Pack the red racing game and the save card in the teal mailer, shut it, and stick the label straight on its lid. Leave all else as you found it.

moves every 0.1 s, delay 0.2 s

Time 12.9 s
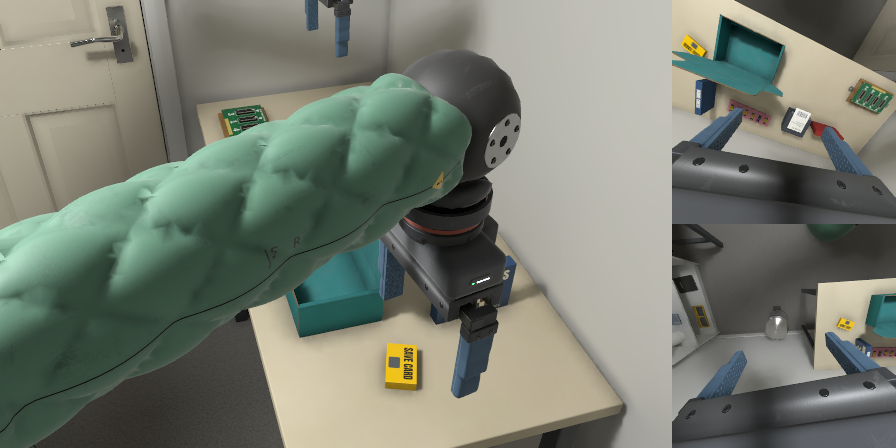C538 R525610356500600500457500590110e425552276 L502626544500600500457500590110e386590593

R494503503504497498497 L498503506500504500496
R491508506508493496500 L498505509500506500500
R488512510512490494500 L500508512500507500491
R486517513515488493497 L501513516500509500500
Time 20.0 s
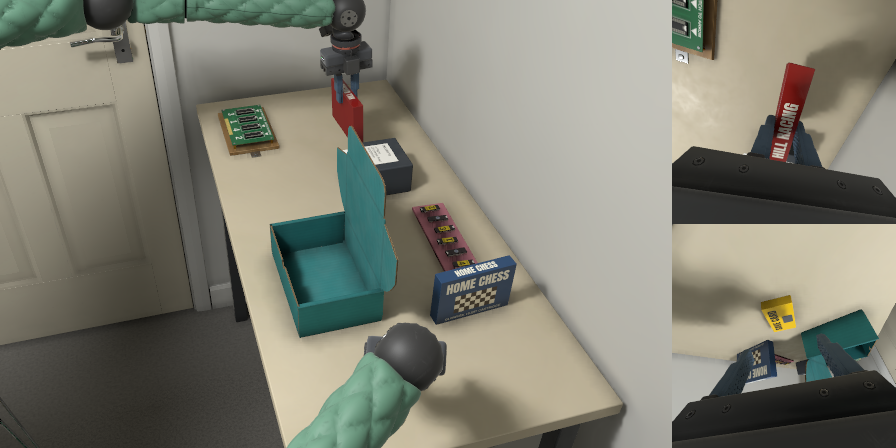C538 R533709438507574567401500510088e441688311 L512697622504600502594496533025e385623594

L467462475501501494500e462486522
L468465472501500495500
L470466467501500497500
L472466464
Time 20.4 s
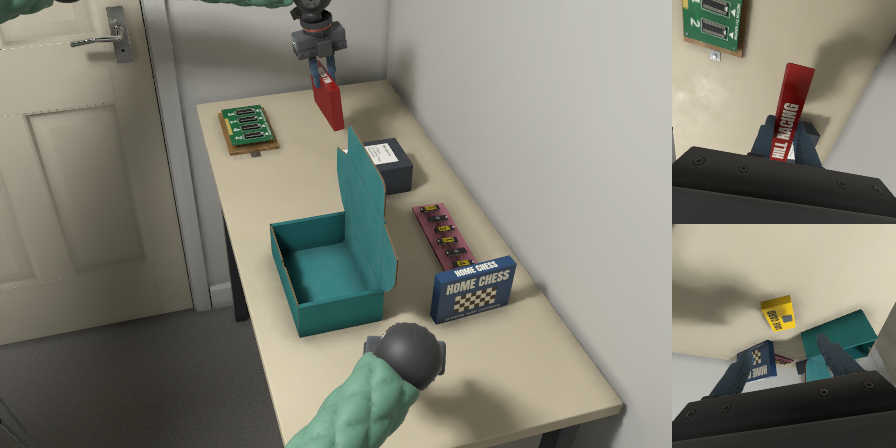C538 R532709438507574567401500510088e441689311 L499682613513599504594487531025e364616608

L474469460
L476470459500501499500e490490504
R499499500 L478471456501501493500e485491506
L483478457502501490500
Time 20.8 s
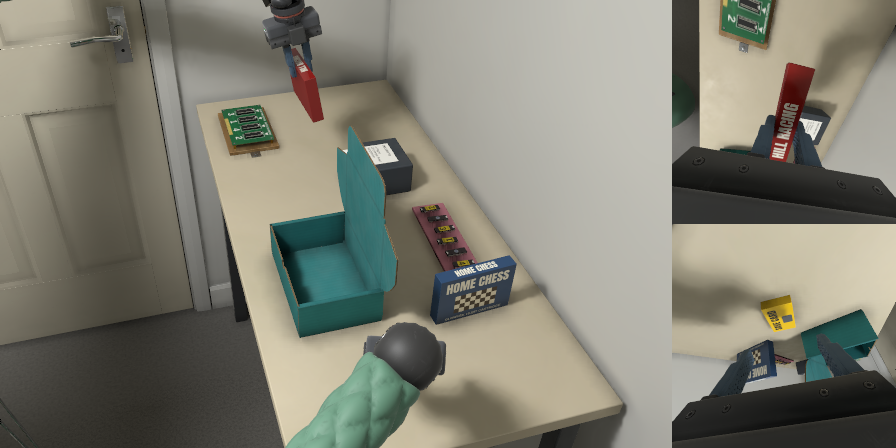C538 R532709438507574567401500510088e441689311 L487668599516599506594483531025e352611614

L495492454502502491500
L507507451502502494500
L513515448501501496500e529508490
L513516449501500497500
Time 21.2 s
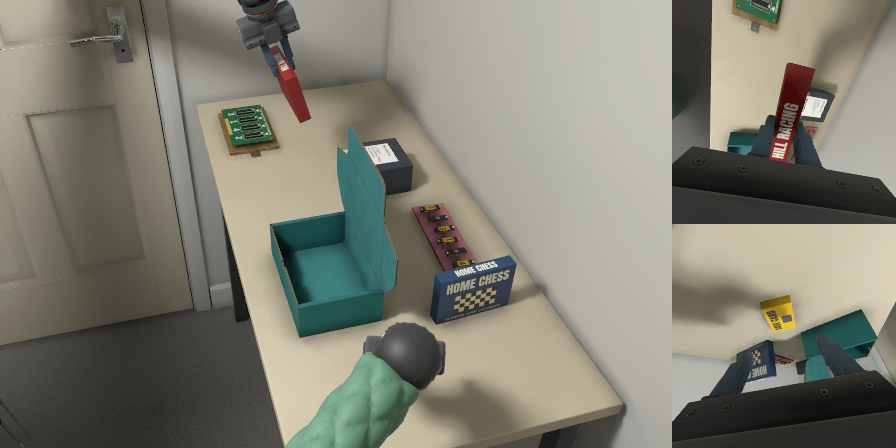C538 R532709438507574567401500510088e441689311 L480660580527596508592472529025e345608616

L513515448501500497500
L511515449501501496500
L511514450501501496500e534512484
L512515449501501496500e536511482
